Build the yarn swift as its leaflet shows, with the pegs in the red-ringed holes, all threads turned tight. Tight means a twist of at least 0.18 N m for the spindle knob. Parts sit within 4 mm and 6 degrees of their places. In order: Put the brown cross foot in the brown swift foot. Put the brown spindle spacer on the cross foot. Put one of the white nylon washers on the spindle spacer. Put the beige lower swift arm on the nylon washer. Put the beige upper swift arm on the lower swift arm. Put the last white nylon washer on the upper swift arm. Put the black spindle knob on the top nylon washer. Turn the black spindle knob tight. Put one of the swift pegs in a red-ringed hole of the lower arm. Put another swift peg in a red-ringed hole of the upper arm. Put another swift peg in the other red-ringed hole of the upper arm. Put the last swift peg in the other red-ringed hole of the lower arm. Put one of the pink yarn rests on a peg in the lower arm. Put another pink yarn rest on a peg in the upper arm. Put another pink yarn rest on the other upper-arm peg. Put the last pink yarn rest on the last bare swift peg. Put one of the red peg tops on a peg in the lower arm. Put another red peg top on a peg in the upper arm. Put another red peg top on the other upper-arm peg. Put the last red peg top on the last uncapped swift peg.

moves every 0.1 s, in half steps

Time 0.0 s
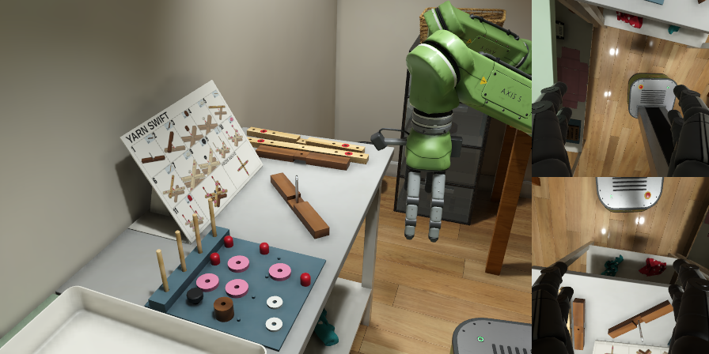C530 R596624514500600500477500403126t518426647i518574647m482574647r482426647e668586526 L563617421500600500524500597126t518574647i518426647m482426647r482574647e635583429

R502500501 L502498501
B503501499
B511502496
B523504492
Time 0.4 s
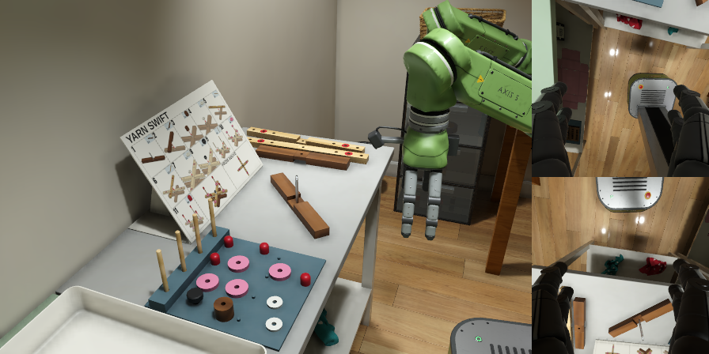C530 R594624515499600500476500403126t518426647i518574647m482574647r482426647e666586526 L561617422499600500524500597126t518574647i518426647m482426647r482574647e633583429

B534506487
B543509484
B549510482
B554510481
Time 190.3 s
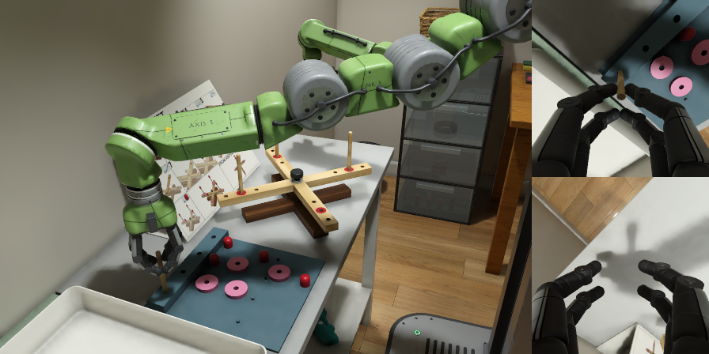C530 R532649608500600500542500409045t519470647i518530647m482530646r482470646e594592561 L444647427500600500594500534007t519512647i518489647m482493647r482507647e520569434

L504486499t500490495i500516493m500514493r500486493
L504472499i500515493
L504458501t500490496i500515493
L506448502
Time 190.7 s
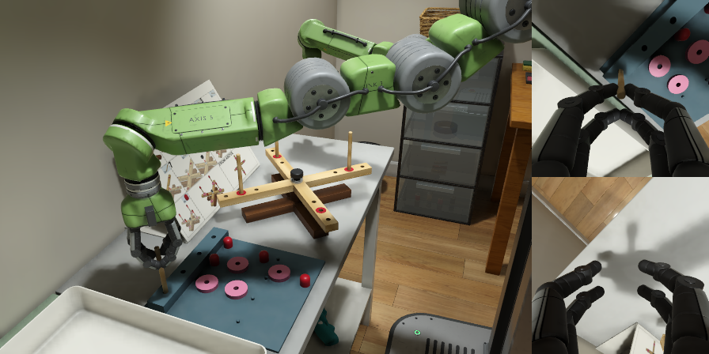C530 R532649608500600500542500409045t519470647i518530647m482530646r482470646e594592561 L444642427500600500594500534005t519511646i518490646m482494646r482505646e521568434

L502448507
L500456511
L499470515
L499482515
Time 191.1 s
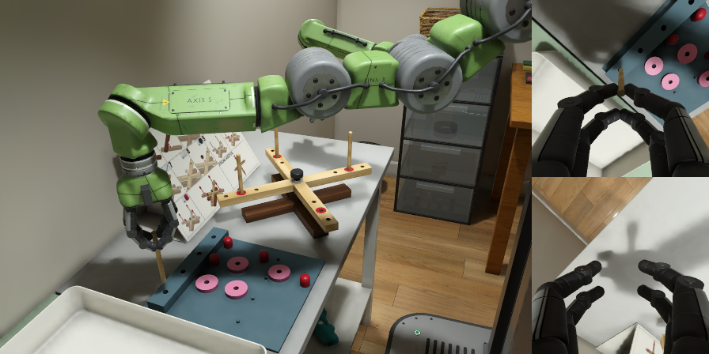C530 R532649608500600500542500409045t519470647i518530647m482530646r482470646e594592561 L443633429500600500594500534005t519511646i518490646m482494646r482505646e521564435

L500492511
hold
hold
hold
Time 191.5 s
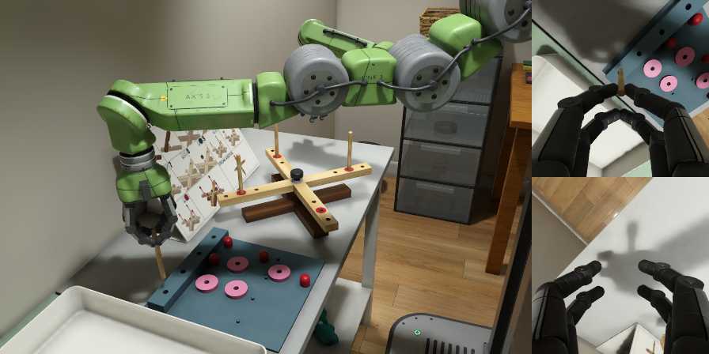C530 R532649608500600500542500409045t519470647i518530647m482530646r482470646e594592561 L443633430500600500594500534005t519511646i518490646m482494646r482505646e520563436

L520496509e516518508
L538494520500504500500e532538511
Re497498503 L560492534500510500500e555544519
L578490542500514500500
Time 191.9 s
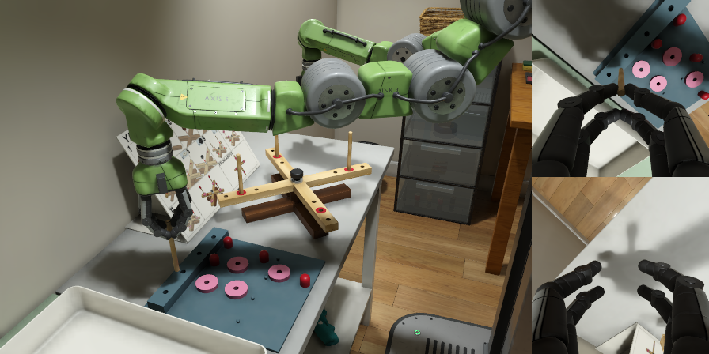C530 R532649608500600500542500409045t519470647i518530647m482530646r482470646e594591561 L450632434500600500595500531005t519511646i518490646m482494646r482505646e528570438

L590488551500518500500
L593488554499520497500
L595488555499520497500
L595490555501520498500
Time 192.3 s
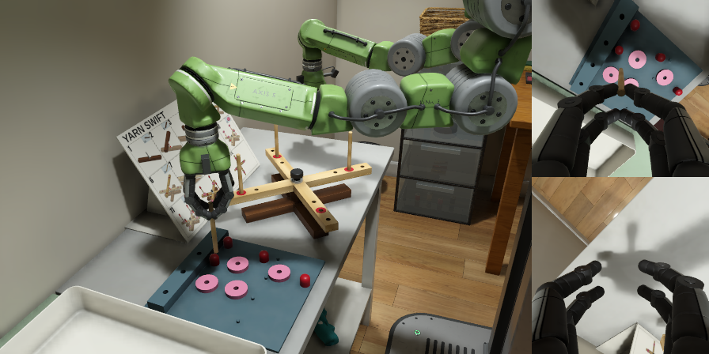C530 R532649608500600500542500409045t519470647i518530647m482530646r482470646e594591562 L471629447499600499599501516005t519511646i518490646m482494646r482505646e546577443

L595490555501522498500
L595488555501522496500
L595488555501520496500e572516513
Re497504501 L595490555501520496500e568530511
